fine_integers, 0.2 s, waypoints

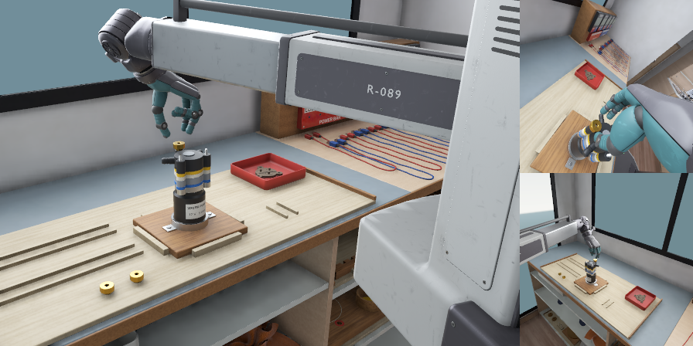R 656 341 230, 1 -1 -100, 35 -94 1, 33, tips 14 23 122, 24 71 123, 6 72 123, -8 31 75, -18 31 65. Base. Camera -399 533 572, 87 -31 -38, -32 -95 3
65587,34101,23010,30843,5537,126,3349,1389,2292,12223,2405,7124,12256,610,7160,12312,-837,3054,7475,-1806,3140,6534,0,0,0

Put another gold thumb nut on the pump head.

63099,35537,25081,30560,6735,12,3348,1412,2255,12230,2402,7132,12255,606,7168,12309,-837,3154,7775,-1806,3240,7034,-7,-21,-2
